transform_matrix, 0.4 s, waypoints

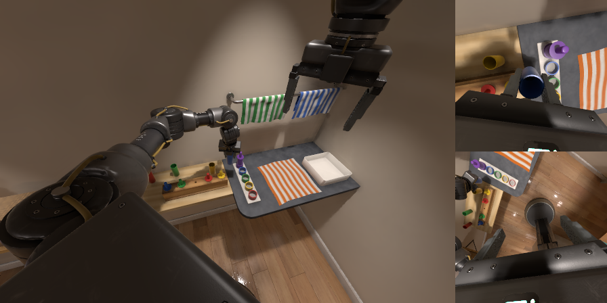R 454 56 618, 0 0 -100, 0 -100 0, 110. L 624 378 170, 22 12 -97, 47 -88 -1, 36. Base. Head 35 44. Camera 118 47 780, 60 41 -69, 57 -82 0
right matrix: 1.000 0.000 0.000 0.454 0.000 -1.000 -0.001 0.056 0.000 0.001 -1.000 0.618; gripper: 0.110
left matrix: 0.856 0.469 0.218 0.624 0.453 -0.883 0.122 0.378 0.250 -0.006 -0.968 0.170; gripper: 0.036
base: 0.000 0.000 0.000
head: 0.603 0.761

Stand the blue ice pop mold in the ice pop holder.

right matrix: 1.000 0.000 0.000 0.454 0.000 -1.000 0.000 0.056 0.000 0.000 -1.000 0.618
left matrix: 0.858 0.462 0.226 0.673 0.445 -0.887 0.125 0.321 0.258 -0.007 -0.966 0.139; gripper: 0.033
